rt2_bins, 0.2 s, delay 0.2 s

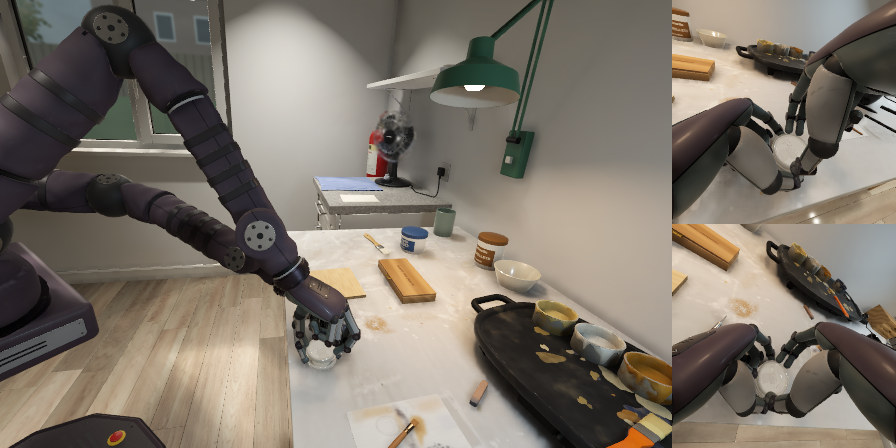R 409 -583 41, -2 2 -100, 47 -88 -2, 47, tips 16 12 140, 24 74 140, 6 74 140, -9 33 70, -22 32 63. L 414 -583 13, -52 -56 -64, -73 68 0, 30, tips 16 -10 140, 15 -71 140, 7 -38 66, -9 -36 58, -23 -36 52. Camera 31 -852 458, 78 51 -35, 56 -83 4

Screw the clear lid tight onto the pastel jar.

0 128 127 127 128 128 132 145 128 128 128 128 128 128 128 128 128 128 128 128 128 128 128 128 128 128 128 128 128 221 128 128 128 128 128 128 128 128 128 128 128 128 128 128 128
